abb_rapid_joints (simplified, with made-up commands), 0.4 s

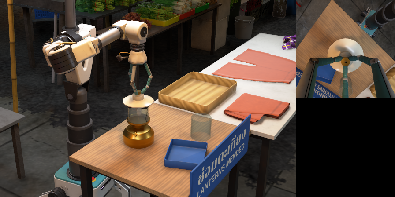R joints 113 52 -87 129 111 -96 -14, 450 -162 263, 0 0 -100, -6 100 0, 22, tips 0 -17 198, 15 8 199, -15 8 199. Torso joints 327. Base. Camera 1297 -1847 1092, -39 82 -42, 90 43 0
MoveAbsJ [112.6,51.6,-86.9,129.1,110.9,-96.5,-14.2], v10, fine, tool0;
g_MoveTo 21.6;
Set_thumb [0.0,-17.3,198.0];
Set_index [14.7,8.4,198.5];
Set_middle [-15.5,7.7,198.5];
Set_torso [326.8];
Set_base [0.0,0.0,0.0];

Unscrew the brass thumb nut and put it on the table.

MoveAbsJ [108.3,51.4,-81.8,129.0,110.3,-99.5,-75.1], v60, fine, tool0;
g_MoveTo 6.9;
Set_thumb [0.0,-3.1,193.5];
Set_index [-5.1,-3.0,190.4];
Set_middle [5.9,-1.6,190.5];
Set_base [0.0,-0.1,0.0];
